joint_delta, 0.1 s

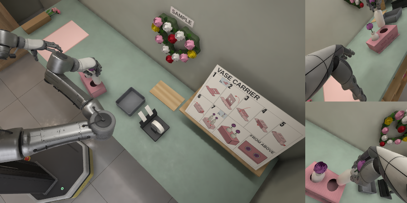R joints 56 49 -63 128 33 -106 100, 600 -171 998, 3 -3 -100, 92 -38 4, 14, tips 16 33 134, 24 65 136, 6 62 135, -11 58 131. L joints 27 50 -41 133 35 -70 35, 546 156 943, 8 -6 -99, -81 57 -10, 104, tips 8 19 130, 26 -127 128, 6 -132 132, -14 -129 126. Torso joints 760. Base. Camera 298 -764 1930, 33 23 -91, 57 -82 0

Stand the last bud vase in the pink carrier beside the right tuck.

R534477450510514484553486t501523491i498482493m500495498 L500499499500499500500499t500500500i500498499m500500500r500500501 B500500500
